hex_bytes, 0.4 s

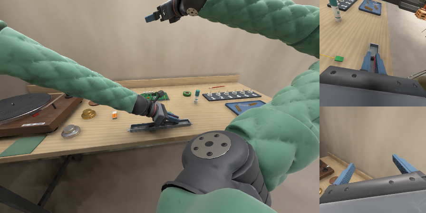R -10 -90 635, -61 7 79, 71 -39 59, 110. L 83 338 407, 86 49 13, 15 0 -99, 13. Camera 1225, 0 54 84, 100 0 0

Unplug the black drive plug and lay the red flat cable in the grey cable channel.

8008008008008008000008038077F9800800800BF2
